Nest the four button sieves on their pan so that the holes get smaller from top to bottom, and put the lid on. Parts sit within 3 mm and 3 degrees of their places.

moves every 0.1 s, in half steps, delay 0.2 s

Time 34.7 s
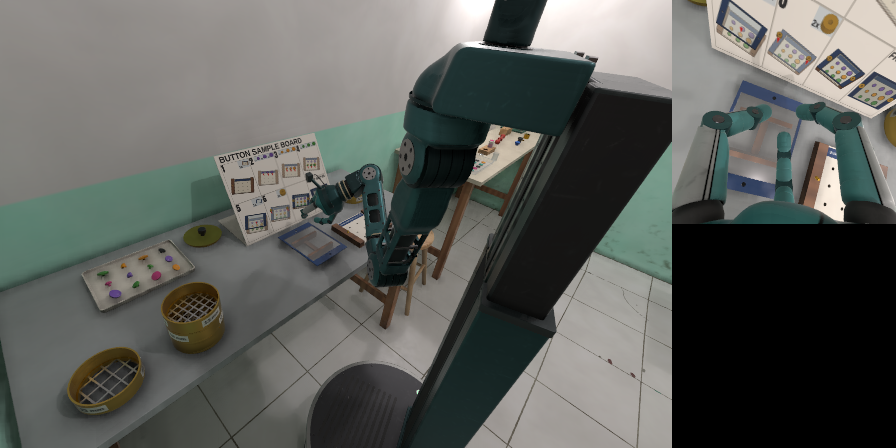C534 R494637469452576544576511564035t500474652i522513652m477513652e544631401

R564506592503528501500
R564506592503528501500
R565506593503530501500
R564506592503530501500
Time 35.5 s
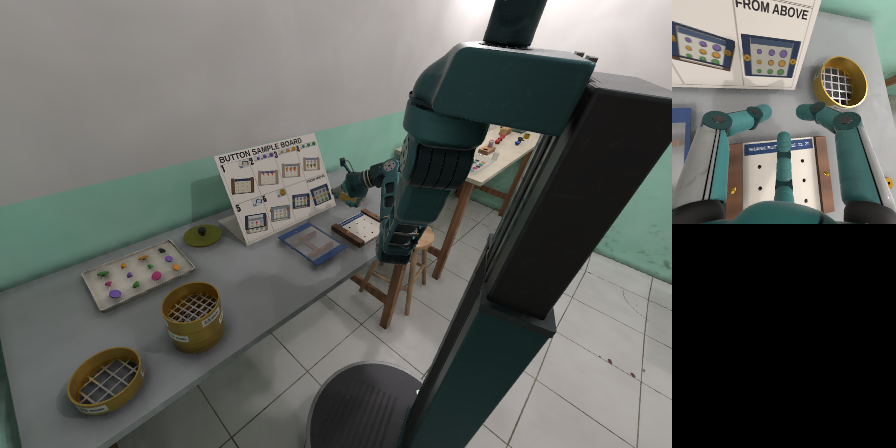C534 R521639508472574561595512530035t500474652i522513652m477513652e550624418

R564508592504530502500
R563510590503528501500
R558512586503526501500
R549512573503522501500
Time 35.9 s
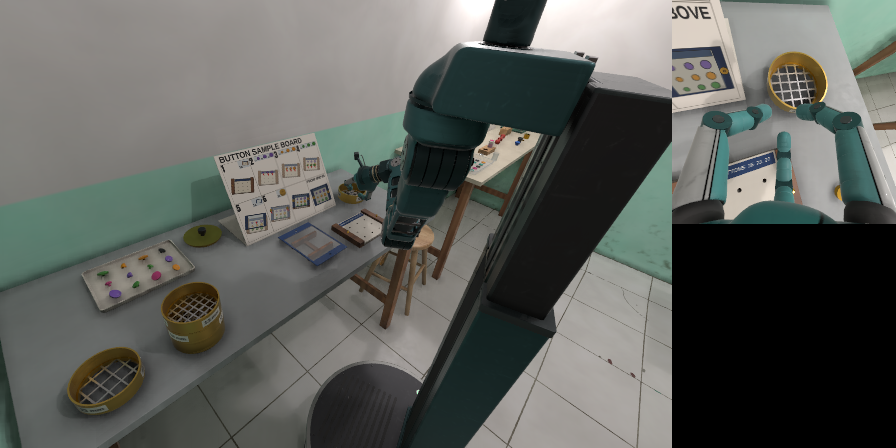C534 R535641527484572567599513510035t500474652i522513652m477513652e554618428

R537510555503518501500
R520504530
R505500511500504500500
hold
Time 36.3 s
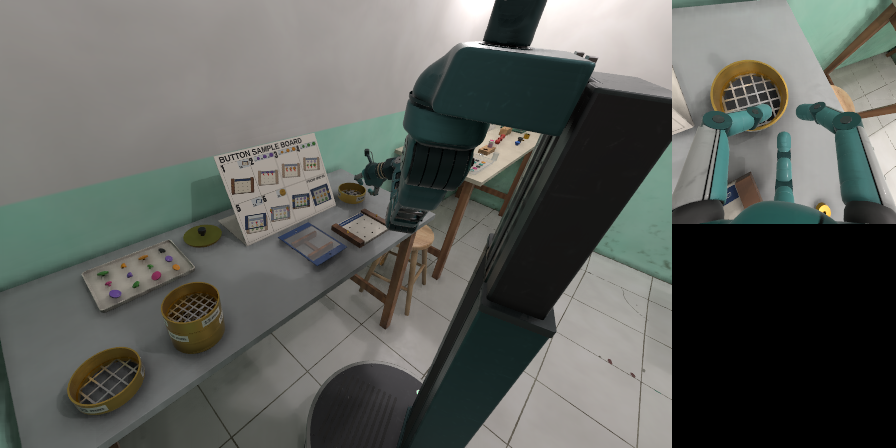C534 R545644541493572569599514496035t500474652i522513652m477513652e556612435

hold
hold
hold
R501518502t500502500i498499500m502499500
